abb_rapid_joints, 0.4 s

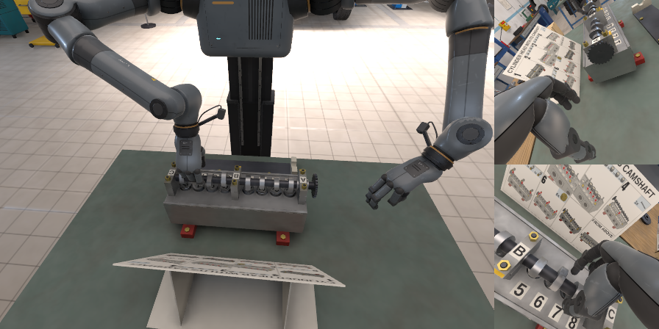R joints 68 62 -88 113 -121 62 -104, 423 -105 187, -33 0 -94, 94 0 -33, 26, tips 17 17 123, 26 75 125, 6 44 75, -13 40 67. L joints 65 90 -116 85 -9 42 62, 469 409 182, -1 0 -100, -41 91 0, 72, tips 17 -2 124, 28 -91 125, 6 -91 125, -13 -40 66. Torso joints 836. Base. Camera 912 87 704, -72 -8 -69, -9 100 -2
T_ROB_R: MoveAbsJ [68.1,61.5,-88.0,113.0,-121.5,62.1,-104.4], vmax, fine, tool0;
T_ROB_R: g_MoveTo 25.7;
T_ROB_R: Set_thumb [16.8,17.4,123.4];
T_ROB_R: Set_index [26.1,75.5,125.0];
T_ROB_R: Set_middle [5.6,43.8,74.8];
T_ROB_R: Set_ring [-13.1,40.3,66.8];
T_ROB_L: MoveAbsJ [64.6,90.1,-115.6,85.1,-9.2,41.5,62.2], vmax, fine, tool0;
T_ROB_L: g_MoveTo 72.5;
T_ROB_L: Set_thumb [16.6,-2.3,123.7];
T_ROB_L: Set_index [27.6,-91.4,124.7];
T_ROB_L: Set_middle [5.6,-91.1,124.6];
T_ROB_L: Set_ring [-13.1,-40.2,66.3];
Set_torso [836.0];
Set_base [0.0,0.0,0.0];

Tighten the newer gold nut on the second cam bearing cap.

T_ROB_R: MoveAbsJ [65.9,59.4,-89.2,110.5,-124.5,60.3,-103.5], vmax, fine, tool0;
T_ROB_R: g_MoveTo 15.8;
T_ROB_R: Set_thumb [16.8,22.8,122.9];
T_ROB_R: Set_index [25.1,68.9,124.4];
T_ROB_R: Set_middle [5.6,43.8,74.9];
T_ROB_R: Set_ring [-13.1,40.3,66.9];
T_ROB_L: MoveAbsJ [64.7,90.1,-115.6,85.2,-9.2,41.5,62.2], vmax, fine, tool0;
T_ROB_L: g_MoveTo 71.9;
T_ROB_L: Set_thumb [16.9,-3.0,123.7];
T_ROB_L: Set_index [27.6,-91.1,124.6];
T_ROB_L: Set_middle [5.6,-90.4,124.6];
T_ROB_L: Set_ring [-13.2,-40.2,65.9];
